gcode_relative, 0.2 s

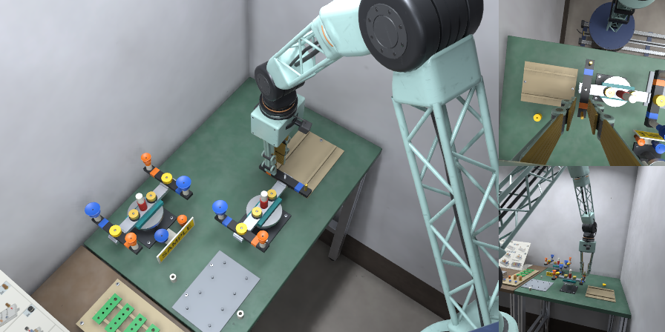R 665 -222 146, 0 0 -100, -2 100 0, 31. Base. Camera 240 432 1312, 34 -43 -84, -80 -60 -1

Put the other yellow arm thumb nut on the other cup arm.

G91 G1 X19.8 Y-27.1 Z26.8 A-0.1 B0.1 C4.7 S44.3
